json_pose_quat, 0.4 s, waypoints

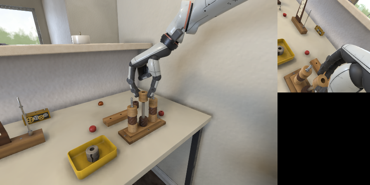R 548 -51 174, 1 3 -100, 89 46 2, 28, tips 21 40 176, 34 89 179, 8 90 177, -14 60 80, -31 60 72. Base. Camera 186 276 360, 72 -60 -36, -65 -76 -1
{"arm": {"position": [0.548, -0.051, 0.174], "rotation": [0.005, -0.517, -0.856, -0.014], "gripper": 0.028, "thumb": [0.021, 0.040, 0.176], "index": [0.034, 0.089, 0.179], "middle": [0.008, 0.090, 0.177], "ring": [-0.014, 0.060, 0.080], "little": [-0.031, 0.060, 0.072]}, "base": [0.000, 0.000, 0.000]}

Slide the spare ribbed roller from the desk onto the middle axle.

{"arm": {"position": [0.548, -0.050, 0.148], "rotation": [0.004, -0.517, -0.856, -0.015], "gripper": 0.014, "thumb": [0.024, 0.061, 0.171], "index": [0.031, 0.076, 0.175], "middle": [0.008, 0.083, 0.175], "little": [-0.030, 0.059, 0.073]}}
